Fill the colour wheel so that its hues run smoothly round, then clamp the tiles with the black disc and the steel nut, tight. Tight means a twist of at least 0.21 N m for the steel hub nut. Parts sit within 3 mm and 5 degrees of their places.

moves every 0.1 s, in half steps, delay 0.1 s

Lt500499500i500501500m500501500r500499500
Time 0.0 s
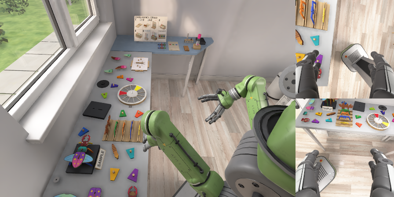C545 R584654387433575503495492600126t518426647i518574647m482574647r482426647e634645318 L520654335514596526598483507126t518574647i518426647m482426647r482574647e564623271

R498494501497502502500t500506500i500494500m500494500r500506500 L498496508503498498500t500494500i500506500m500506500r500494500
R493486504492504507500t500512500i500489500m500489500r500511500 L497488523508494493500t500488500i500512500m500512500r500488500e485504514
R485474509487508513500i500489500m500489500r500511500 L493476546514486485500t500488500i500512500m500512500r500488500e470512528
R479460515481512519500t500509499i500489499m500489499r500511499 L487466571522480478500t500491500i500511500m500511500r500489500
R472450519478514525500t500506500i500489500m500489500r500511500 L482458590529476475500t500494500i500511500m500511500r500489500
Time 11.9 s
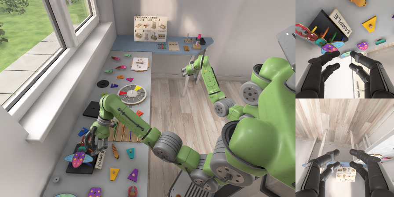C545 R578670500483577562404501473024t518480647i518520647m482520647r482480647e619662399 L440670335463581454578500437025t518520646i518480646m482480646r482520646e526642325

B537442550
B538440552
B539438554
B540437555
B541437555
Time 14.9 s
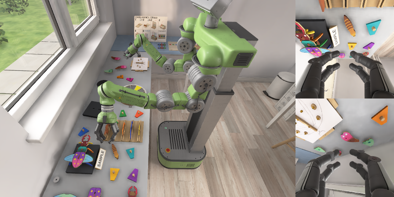C545 R458670564449577539439500421024t518480646i518520647m482520647r482480647e549662510 L455673349495582443600501493025t518520646i518480646m482480646r482520646e528646395

L596530492505508497500
L585530493504508499500
L574532494504508499500
L564530493505506497500
L554530494503504497500
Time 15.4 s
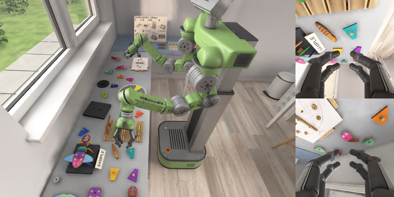C545 R458670564449577539439500421024t518480646i518520647m482520647r482480647e549662510 L477680348491584446599501484025t518521646i518480646m482480646r482520646e550657396

L534532497502502499500
L517534499
L504522499
hold
hold
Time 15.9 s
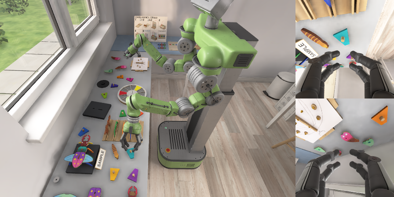C545 R458670564449577539439500421024t518480646i518520647m482520647r482480647e549662510 L483688347491585448598500483025t518520646i518480646m482480646r482520646e558662397

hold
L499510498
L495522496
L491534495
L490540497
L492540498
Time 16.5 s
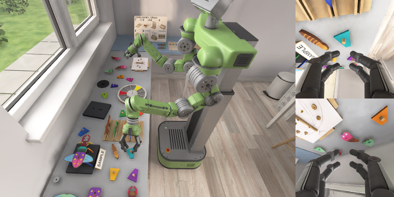C545 R458670564449577539439500421024t518480647i518520647m482520647r482480647e549662510 L481692347491585448599500483025t518520646i518480646m482480646r482520646e558664397

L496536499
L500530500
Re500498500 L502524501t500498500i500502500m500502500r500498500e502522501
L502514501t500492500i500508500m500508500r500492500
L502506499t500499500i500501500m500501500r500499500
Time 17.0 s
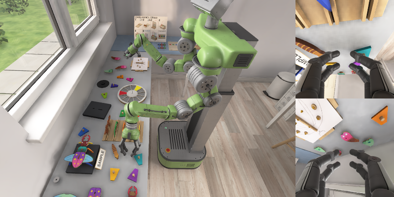C545 R458670564449577539439500421024t518480647i518520647m482520647r482480647e549661510 L480701346491585448599500483024t518520646i518480646m482480646r482520646e558668397

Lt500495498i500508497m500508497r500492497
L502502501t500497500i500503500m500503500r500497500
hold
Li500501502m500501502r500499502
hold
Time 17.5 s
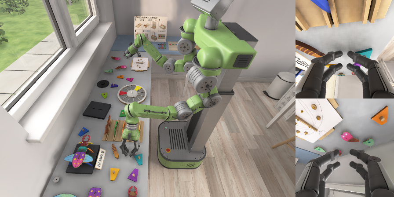C545 R458670564449577539439500421024t518480647i518520647m482520647r482480647e549661510 L480702346491585448599500483011t518513646i518487646m482487646r482513646e558669397

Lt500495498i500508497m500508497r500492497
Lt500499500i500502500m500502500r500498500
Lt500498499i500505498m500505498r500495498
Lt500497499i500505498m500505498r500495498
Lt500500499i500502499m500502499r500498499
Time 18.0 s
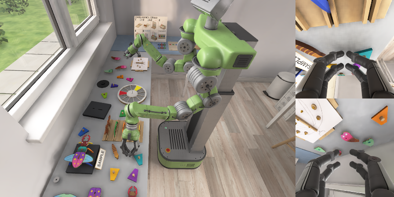C545 R458670564449577539439500421024t518480647i518520647m482520647r482480647e549661510 L480702346491585448599500483003t518510645i518491645m482491645r482509645e558669397

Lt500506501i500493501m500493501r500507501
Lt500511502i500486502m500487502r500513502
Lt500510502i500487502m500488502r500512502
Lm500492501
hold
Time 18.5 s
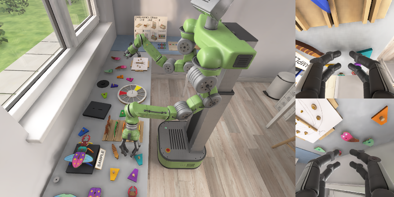C545 R458670564449577539439500421024t518480647i518520647m482520647r482480647e549661510 L480702346491585448599500483022t518519647i518482646m482482646r482518647e558669397

hold
L502496499
L502482499
L502464501500502500500
L502446501498508499500
L502438501498516499500
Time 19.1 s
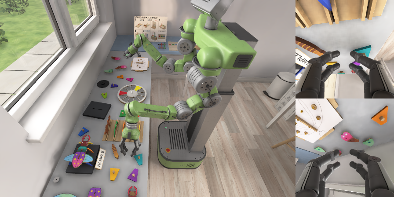C545 R458670564449577539439501421024t518480647i518520647m482520647r482480647e549661510 L480698346491585448598500482025t518521647i518480646m482480647r482520647e557668397

L499452502500520500500
L499474502500520500500
L502490501500514500500
hold
hold
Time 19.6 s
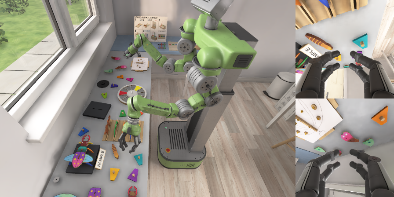C545 R458670564449577539439500421024t518480647i518520647m482520647r482480647e549661510 L480689347483585449595500468025t518521647i518480647m482480647r482520647e559666397

hold
hold
hold
L501500498
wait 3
L512500495500494500500
L524500488498486501500
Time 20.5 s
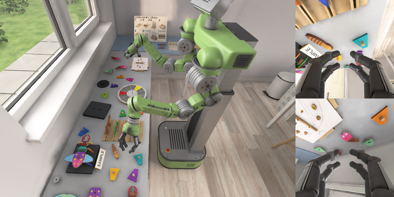C545 R458670564449577539439500421024t518480646i518520647m482520647r482480647e549661510 L479689346483585449595500467025t518521647i518480647m482480647r482520647e559666397

L532498482496482501500
L535498479496478501500
L537500479496476501500
L537500479494476500500
L532500482494480500500
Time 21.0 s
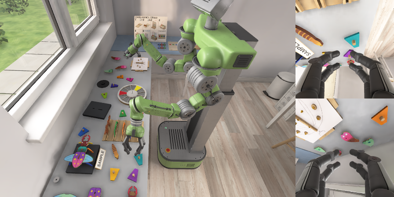C545 R458670564449577539439500421024t518480647i518520647m482520647r482480647e549661510 L487689342491583445599500483025t518521647i518480647m482480647r482520647e561666397

L527498485496484501500
L517498490
hold
hold
hold
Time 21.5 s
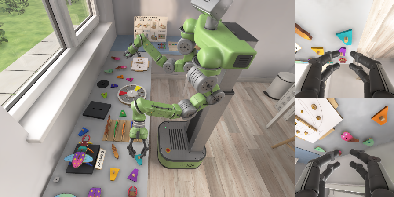C545 R458670564449577539439500421024t518480646i518520647m482520647r482480647e549661510 L493689339497581442600500495025t518521647i518480647m482480647r482520647e563666397

L501516496
L502532492500498500500
L502544492
L502546494
L501542496
L502532499t500496500i500503500m500503500r500497500
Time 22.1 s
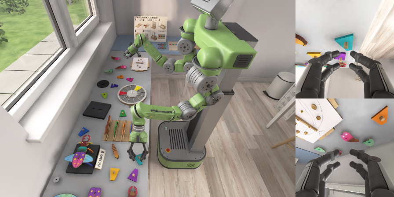C545 R458670564449577539439500421024t518480647i518520647m482520647r482480647e549661510 L493697337498581442600500496025t518521647i518480647m482480647r482520647e564670398

L502518499t500494500i500508500m500505500r500495500
L502508501t500494500i500505500m500505500r500495500
Lt500494500i500499500m500505500r500494500
L502504501t500495500m500505500r500494500
Lt500499500m500505500
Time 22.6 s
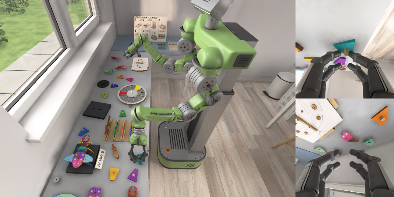C545 R458670564449577539439500421024t518480646i518520647m482520647r482480647e549661510 L493701337498581441600500496016t518515647i518483647m482484647r482515647e564672398

Lt500495498i500510497m500506497r500494497
Lt501491496i500519494m500512494r500488494
Lt501487493i500524490m500516491r500484491
Lt501489494i500521491
Lt500492496i500513494m500513494r500487494
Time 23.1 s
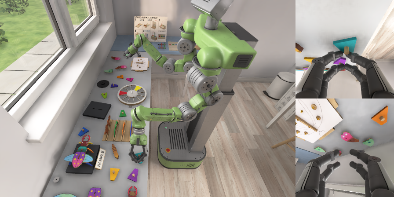C545 R458670564449577539439501421024t518480646i518520647m482520647r482480647e549661510 L493702337498581441600500496000t518506644i518493644m482494643r482505643e564672398

Lt500493498m500512495
Lt500495498i500508497m500509496r500491496
Lt500504501i500499500m500499500r500501500
Lt500512503i500489503m500489503r500512503
Lt500514503i500486503m500486503r500515503
Lt500514503
L502502499t500511502
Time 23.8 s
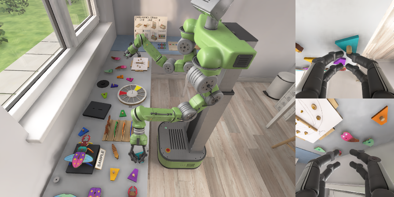C545 R458670564449577539439500421024t518480647i518520647m482520647r482480647e549661510 L493702337497581441600500496010t518513645i518487645m482486645r482513646e564672398

Lt500509501
hold
hold
Lt501502501
Lt501501501
